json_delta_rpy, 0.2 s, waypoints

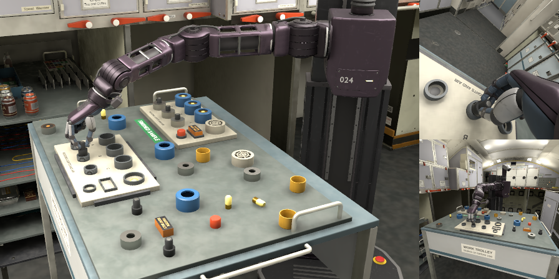R 401 -714 874, 1 -1 -100, 40 -92 1, 9, tips 12 29 104, 20 50 105, 6 51 105, -9 36 47, -18 35 43. Base. Camera 1571 -205 1438, -90 -13 -41, -15 99 0

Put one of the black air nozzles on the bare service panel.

{"arm": {"position": {"x": 0.3, "y": 0.0, "z": -10.5}, "grip": 0.00, "thumb": {"thumb_x": 1.0, "thumb_y": 11.9, "thumb_z": -4.0}, "index": {"index_x": -1.2, "index_y": -4.6, "index_z": -1.6}, "middle": {"middle_x": -0.3, "middle_y": -5.7, "middle_z": -2.5}, "ring": {"ring_x": -0.3, "ring_y": -0.6, "ring_z": -0.2}, "little": {"little_x": 0.4, "little_y": 0.0, "little_z": -0.1}}}
